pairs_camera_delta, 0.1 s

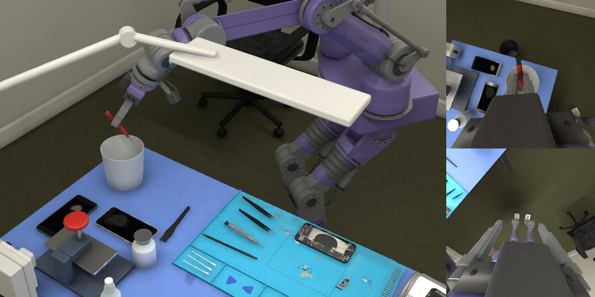R 5 -426 1491, -4 79 61, -21 -61 77, 80. L -259 -71 1356, -53 61 59, 19 -59 79, 11. Camera 1730, 4 -79 -61

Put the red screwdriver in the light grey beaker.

R: position x=+0 y=+0 z=+0 | L: position x=+0 y=+8 z=+6 grip=-11
